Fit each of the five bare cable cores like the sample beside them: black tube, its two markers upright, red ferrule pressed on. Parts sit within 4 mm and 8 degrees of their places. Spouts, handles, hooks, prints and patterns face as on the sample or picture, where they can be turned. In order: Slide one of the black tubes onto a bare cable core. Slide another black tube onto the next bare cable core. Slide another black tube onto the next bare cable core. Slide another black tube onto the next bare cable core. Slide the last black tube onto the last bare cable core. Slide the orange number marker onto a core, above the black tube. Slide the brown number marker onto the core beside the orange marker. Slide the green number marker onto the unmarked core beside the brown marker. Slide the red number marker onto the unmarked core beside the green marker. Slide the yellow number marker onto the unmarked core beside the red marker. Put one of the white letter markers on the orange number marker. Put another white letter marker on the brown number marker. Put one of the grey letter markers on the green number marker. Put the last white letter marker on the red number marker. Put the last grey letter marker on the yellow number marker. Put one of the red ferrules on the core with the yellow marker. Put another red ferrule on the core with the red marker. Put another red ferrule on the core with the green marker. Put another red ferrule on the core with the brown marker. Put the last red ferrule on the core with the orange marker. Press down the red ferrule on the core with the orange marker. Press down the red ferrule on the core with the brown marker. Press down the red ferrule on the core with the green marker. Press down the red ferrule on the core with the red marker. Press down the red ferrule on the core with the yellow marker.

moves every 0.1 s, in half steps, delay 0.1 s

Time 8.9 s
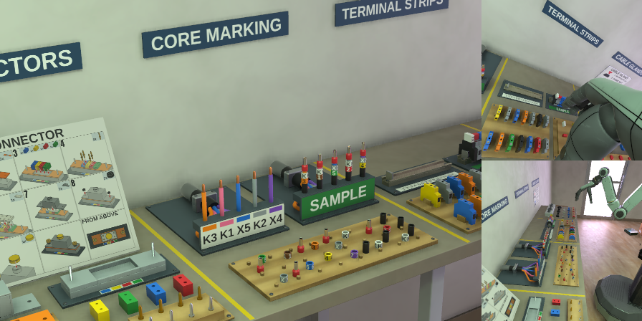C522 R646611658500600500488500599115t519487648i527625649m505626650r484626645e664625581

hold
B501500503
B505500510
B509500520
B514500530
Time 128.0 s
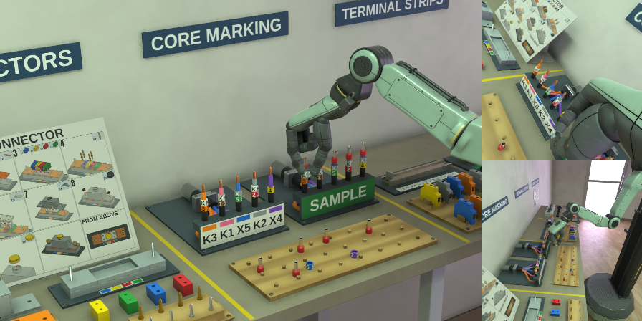C522 R528659645499600496410500544001t520542648i522570650m508554576r486552567e621631586

R465490531499464503500
R464494530501464502500
R464498530500464500500
R464500532500464500500
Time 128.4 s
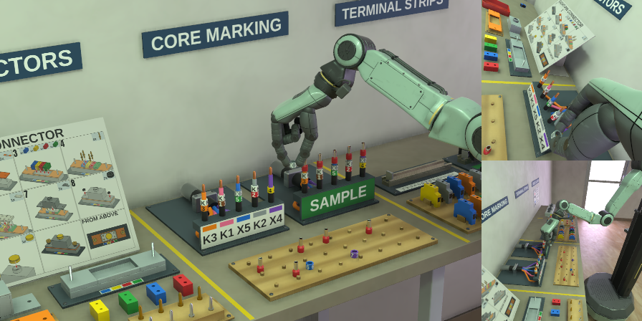C522 R520657652499600496402500517001t520542648i522570650m508554576r486552567e612625597

R460504535500466500500
R462508533500472500500
R469510526501482502500
R480508517501492502500
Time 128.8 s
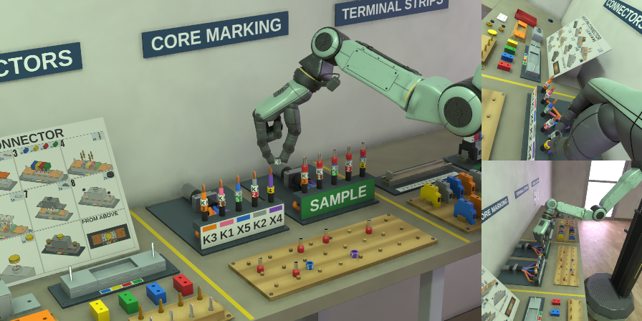C522 R512658659501600496400501492001t520542648i522570650m508554576r486552567e601615609

hold
R498500501
hold
R500500500
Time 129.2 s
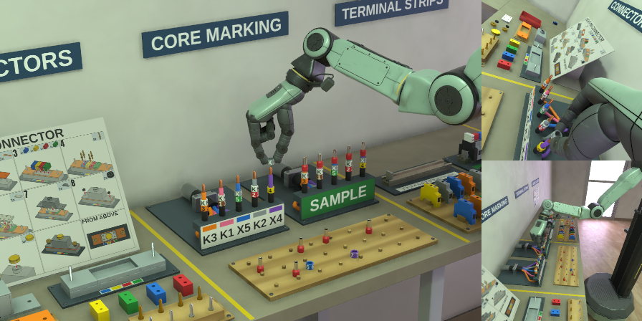C522 R509660661501600496401500488001t520542648i522570650m508554576r486552567e599612612

hold
R500508500
R499516503
R501530502499500503500
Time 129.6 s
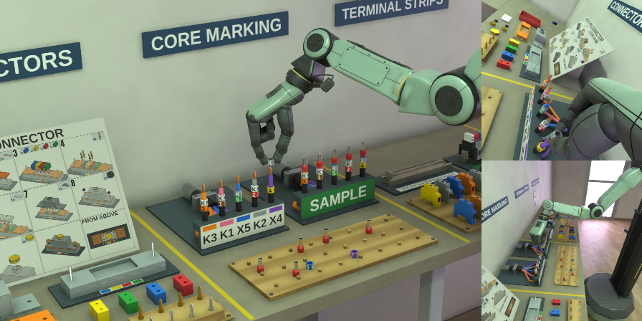C522 R509660661501600496401500488001t520542648i522570650m508554576r486552567e599612612

R500540500
R502548499499500506500
R502548499500500507500
R503540498
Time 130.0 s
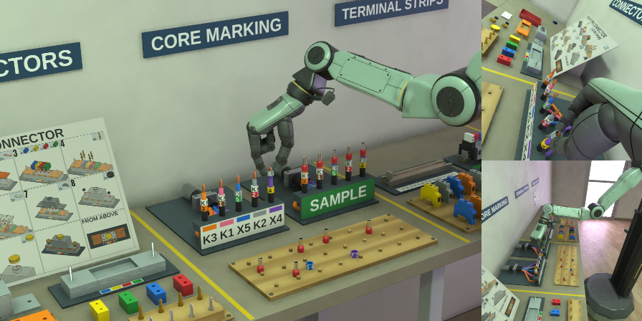C522 R509668662498600495401498488001t520542648i522570650m508554576r486552567e600613612

R502528499499502503500
hold
hold
R502504499
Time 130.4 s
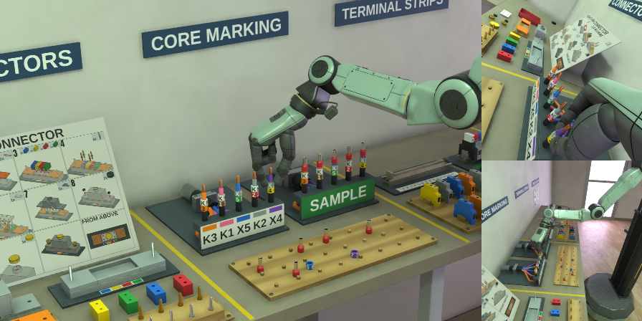C522 R509673662496600495401495489001t520542648i522570650m508554576r486552567e601614611

hold
Rt503511497i501489497
R500502500t501504499i500496499
Rt500499500i500501500
hold
R500500500t500499500i500501500
R500490500
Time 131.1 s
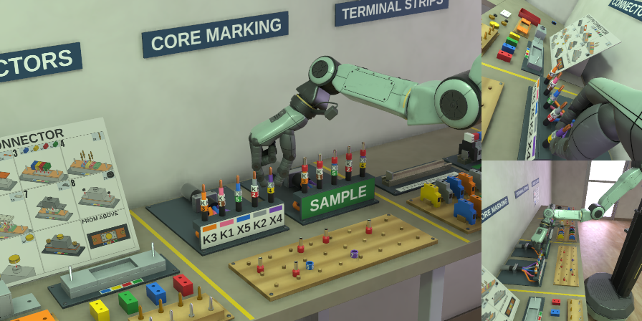C522 R509674662496600495401495489003t520540648i522572650m508554576r486552567e601614611

R500478500t500497500i500503500
R500460500
R502444499i499503500m500500502r500499503
R507446489m500501505r500499506
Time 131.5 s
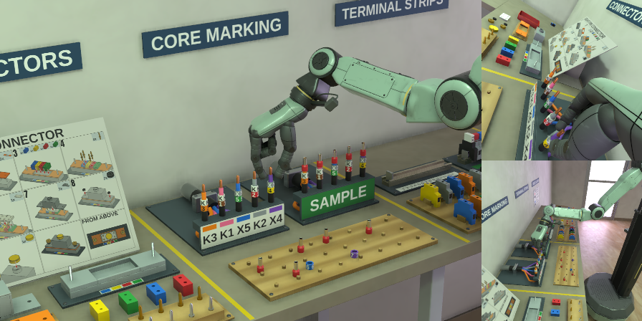C522 R509667662495600495401495489007t519538648i522574650m508554576r486552567e601614611

R512460474m500500506r500499506
R520484449499500498500m500498509r500499506
R530506427498500497500m500498507r501499505
R535528417498500497500m500500504r501498505
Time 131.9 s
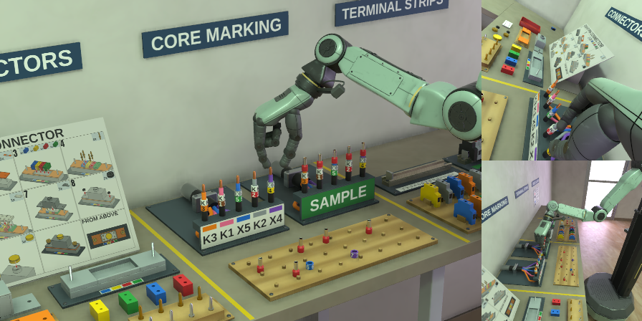C522 R513660654496600495401495489007t519537648i521575650m508553584r486550575e604618607

R535544417498502497500m500500503r501498504
R534558422497502495500
R531568429m500500502
R523578443498502497500m500500502
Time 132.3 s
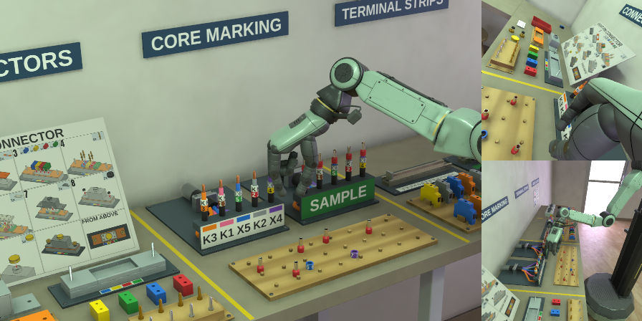C522 R521671636499600494400498490007t520537648i521575650m508552588r487548579e614627593

R518584458498502497500
R509576477
R505564492
R500544500
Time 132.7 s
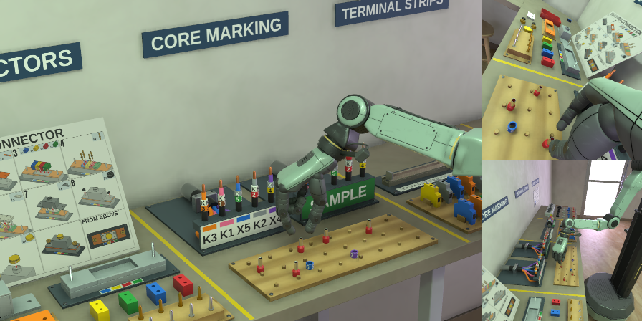C522 R524688628500600493400500491007t520537648i521575650m508552590r487548580e620631586

R500526500500500500500
R500510500
hold
hold
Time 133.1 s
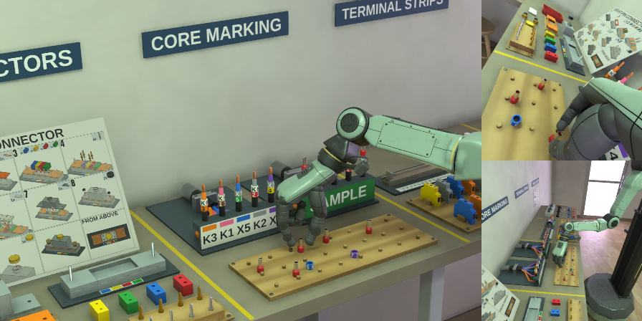C522 R524693628501600493400500491007t520537648i521575650m508552590r487548580e620631586

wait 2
R500502500t500501501i500497500
Rt500504501i501494500
Rt500504500i501494500
Rt500506500i501493500
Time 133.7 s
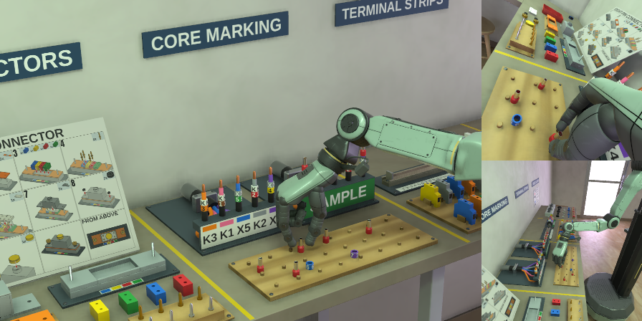C522 R524693628501600493400500491005t520538649i521573651m508552590r487548580e620631586

Rt500506500i501494500
Rt500505500i501494500
R500492500t500503499i500496499
R500480500t501506497i501492497m500500498r500500498
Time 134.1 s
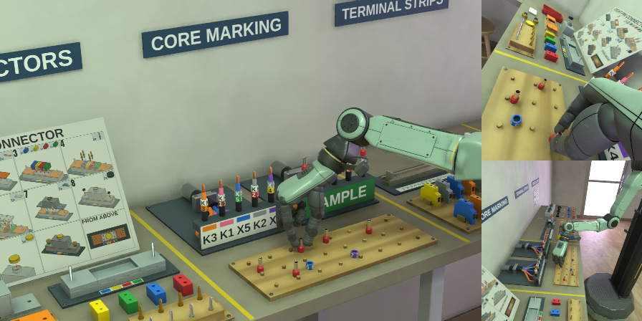C522 R524693628500600493400500491000t519543650i522568651m508552590r487548580e620631586

R500462500t501510496i502489495m500499496r500500496
R499442503t501513495
R496422509i501493496m500500496r500500496
R493410519t502512497m500500496r500500497
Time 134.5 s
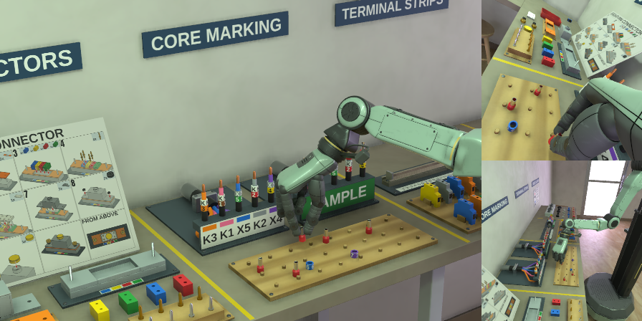C522 R524685628500600493400500491000t519543649i522565650m508552587r487548576e621631586

R486408530t502509498i502490497m500500496r500500497
R482412542m500500496r500500497
R474422559m500500496r500501497
R468436572
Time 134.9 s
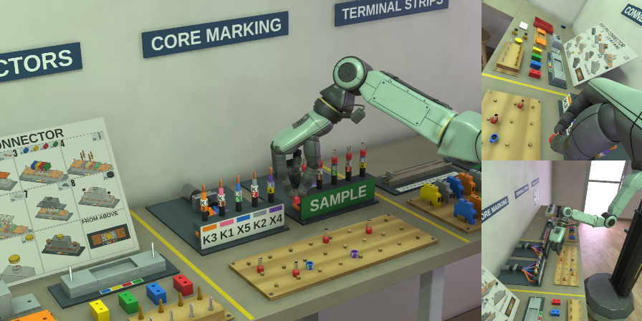C522 R521665634500600494400500491000t520544648i523566651m508552582r487548572e615628592

R466456581m500500496r500501497
R464474585
R467492575
R474506559m500502499r499502499
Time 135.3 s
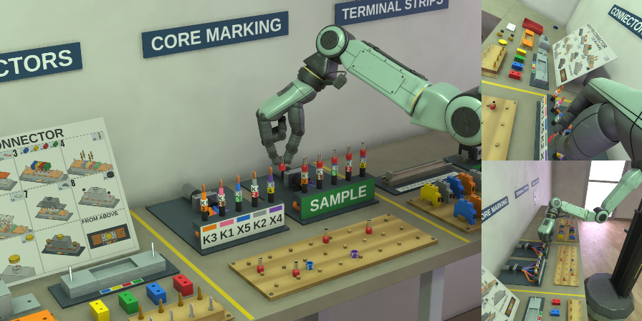C522 R514655651501600493400500491000t520544649i523566651m508552577r487549569e604618606

R482512540
R491510523
R496506509
hold
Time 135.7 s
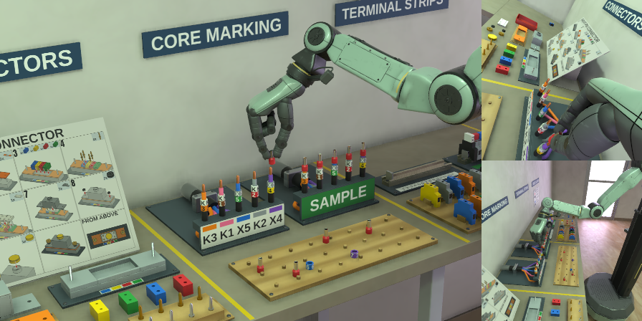C522 R509657661501600493400500491000t520544649i523566651m508554576r486551568e599611613

hold
hold
hold
R500508500500500504500
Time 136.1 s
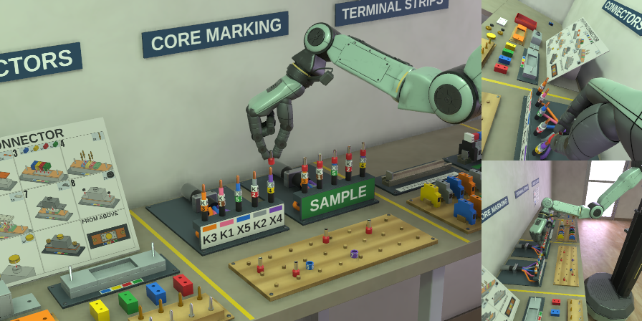C522 R509657662500600493400500491000t520544649i523566651m508554576r486551568e599611613

R500516500501500509500
R500530500500500507500
R500538500
R500534500t503510497r500500499
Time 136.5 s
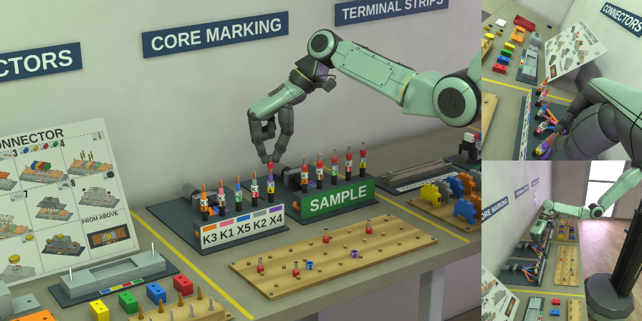C522 R509660662496600493400496491000t520544649i523566651m508554576r486551568e601613612

R500522500
R500510500
R500502500
hold
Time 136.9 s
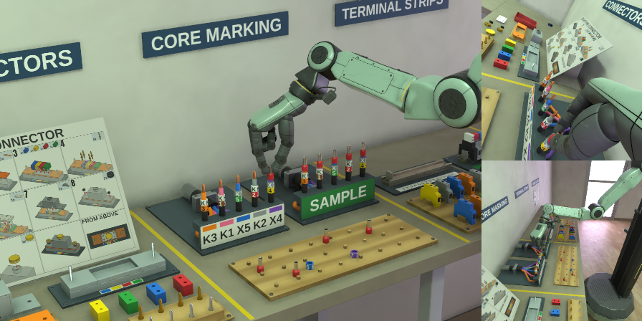C522 R509666662496600493400496491000t521544649i523566651m508554576r486551567e601613612

R500500500
Rt501507498i500492497
R500502500t500502499i500497499
Rt500499500i500501500
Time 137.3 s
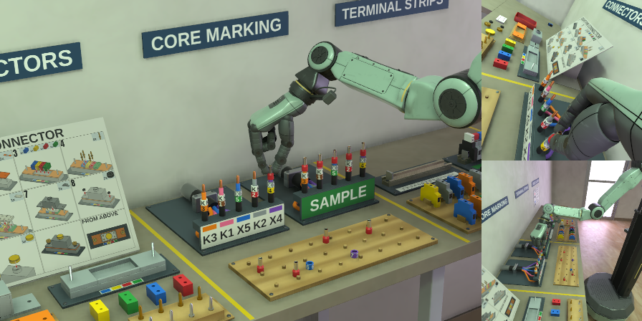C522 R509666662496600493401496491000t521544649i522566650m508554576r486551567e601613612

hold
Rt500499500i500501500
Ri500501500
Rt500497500i500503500
R500492500t500494500i499508500m500499503r500499504
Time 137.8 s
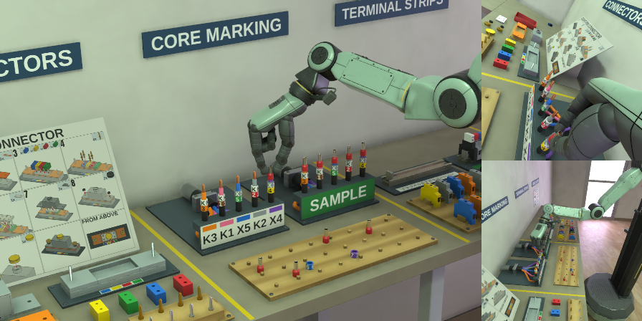C522 R509666662496600493401496491001t521541649i523568651m508554576r486551567e601613612

R502480499m500498505r500499506
R511470491t499497500m500499509r500499508
R525470480i499502500r500499507
R544486465m500501505r500499506
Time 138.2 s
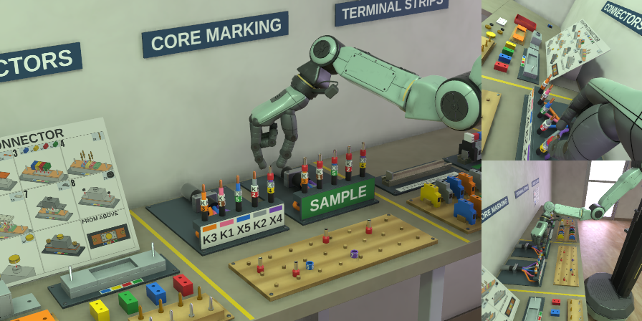C522 R511661660496600494401495491009t520536649i522576651m508552583r486550574e602614611

R561508450499500498500m500500503r500499504
R570530442500500496500m500500503
R571544441
R566556444498500497500m500500502
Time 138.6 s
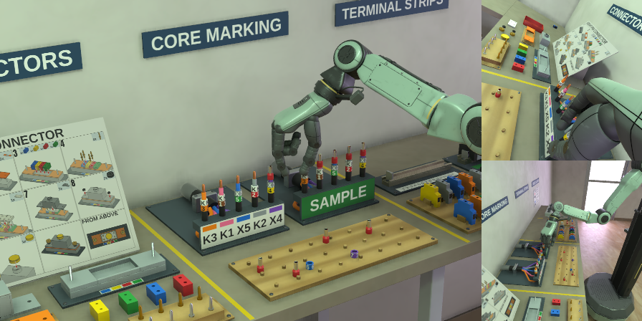C522 R524664649497600494400497491009t520536649i521576651m508552588r486549579e612624601

R561566450497500495500
R548578460
R534584471500498496500
R521578484
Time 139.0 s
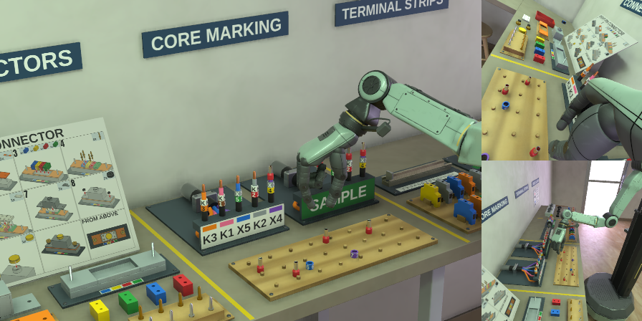C522 R536680639500600493400499491009t520536649i521576651m508552589r486549579e624631589

R508566495
R502544499
R500526500
R500512500
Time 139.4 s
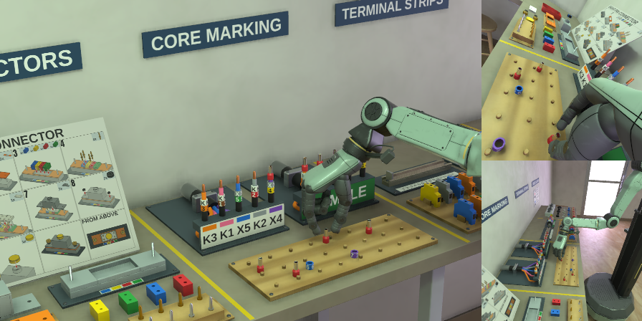C522 R538692638501600493400500491009t520536649i521576651m508552589r486549579e626632587

hold
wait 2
R500502500t500502500i500496499
Rt500505500i501493500
hold
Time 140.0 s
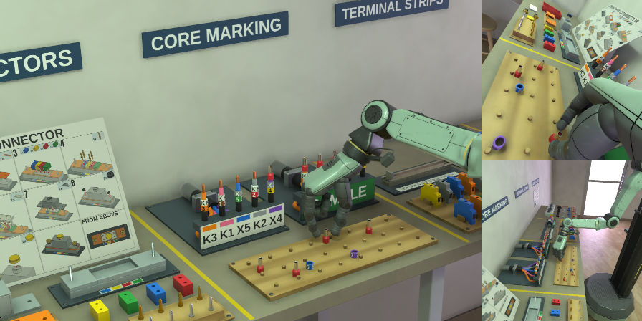C522 R538693638501600493400500491008t520537649i521576651m508552589r486549579e626632587

Rt500505500i501495500
Rt500504500i501494500
Rt499504500i500494500
R500490500t500502500
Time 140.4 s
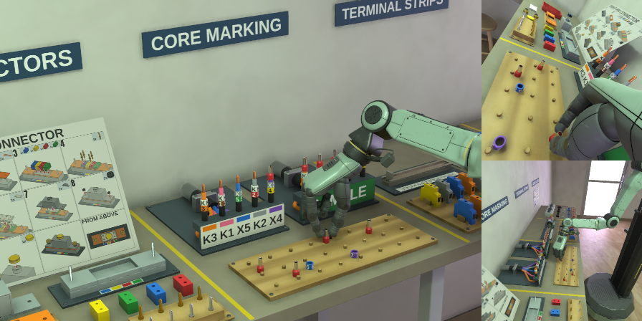C522 R538693638501600493400500491000t520542649i522568651m508552589r486549579e626632587

R500478500t500504499i500496498
R500458500t501508497i501492496m500500497r500500497
R496438500t502511496i502491496m500500496
R487418506r500500496
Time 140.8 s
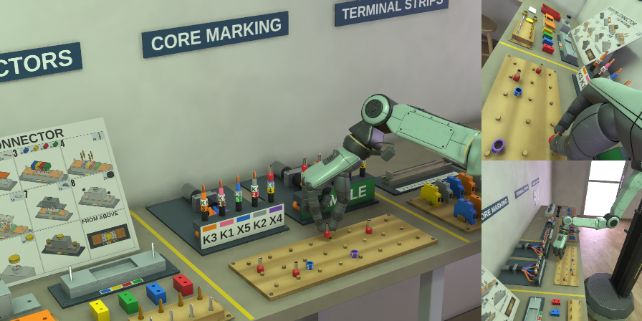C522 R538688638501600493400500491000t519543649i522566650m508552589r486549579e626632587

R477406512i502490497m500500496r500500497
R462404519m500500496r500500497
R447412524i501489496m500500496r500501497
R432428531m500500496r500501497
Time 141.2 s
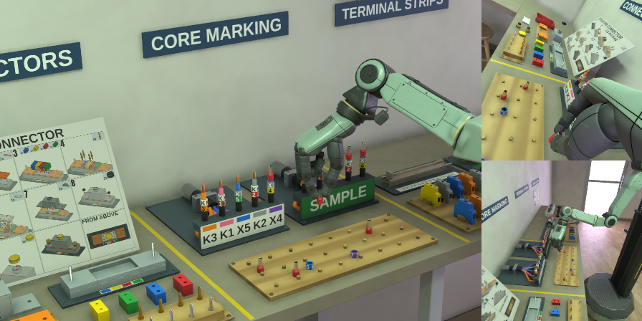C522 R533669640500600493400500491000t519544648i522566651m508553583r486549574e621630591

R422442537
R412460541m500500496r500501497
R409478543
R420496539m500501497r500501497
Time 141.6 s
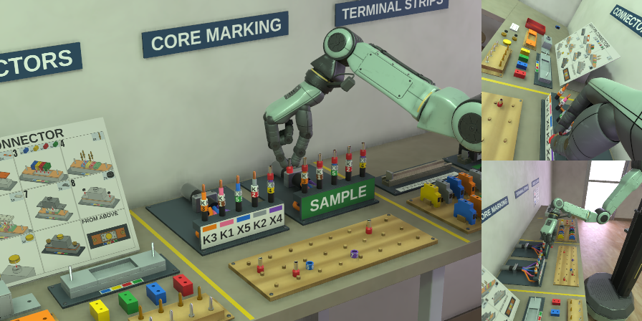C522 R516655648501600493400501491000t519543648i522566650m508553579r486550571e606620603

R435506532
R457512522
R477510512
R490506504
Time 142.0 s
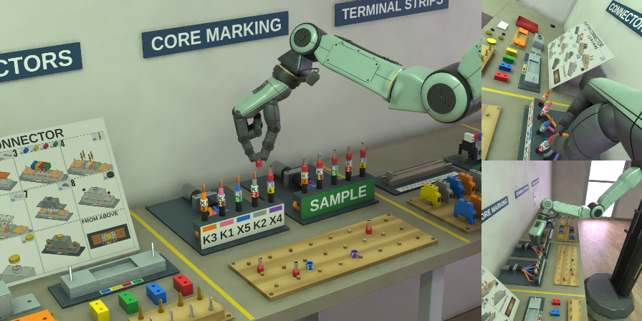C522 R502656655502600492400501491000t519543648i522566650m508554576r486551568e594610611

hold
R500502500
hold
R500502500
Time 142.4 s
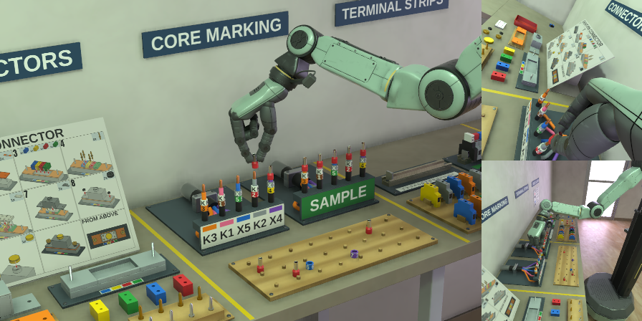C522 R500657656501600493400500491000t519543648i522566650m508554576r486551568e594609611

R500508500500500504500
R500516500499500510500
R500530500
R501538502
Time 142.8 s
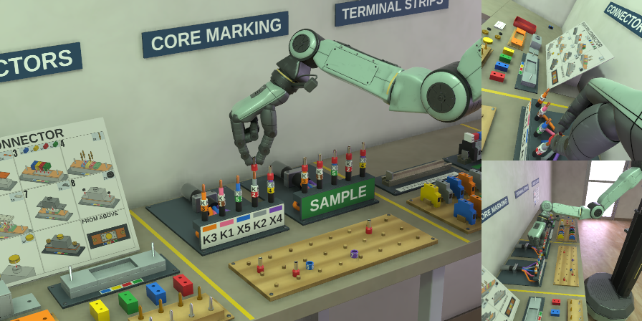C522 R500659656497600493400497491000t519543648i522566650m508554576r486551568e595610611

R500534500
R500522500
R500510500501500502500
hold
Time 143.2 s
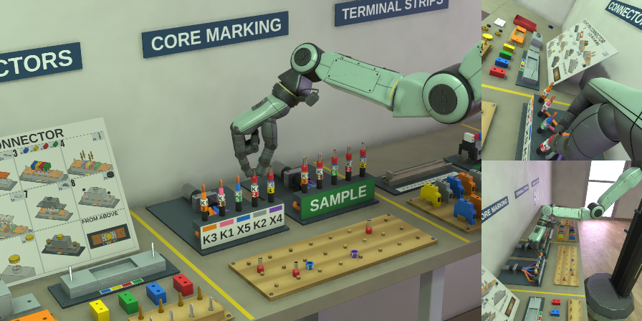C522 R500665656497600492401496491000t519543648i522565650m508554576r486551568e595611611

hold
R500500500
Rt501508498i501493498
R500502500t500503499i500498499
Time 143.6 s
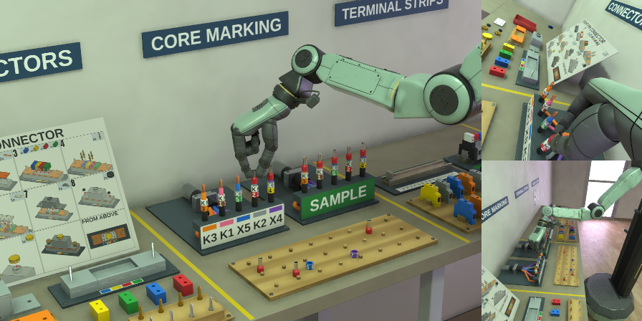C522 R500666656496600493401495491000t519543648i522565650m508554576r486551568e596611610

Rt500499500i500501500
hold
Rt500499500i500501500
Rt500499500
Rt500497500i499503500
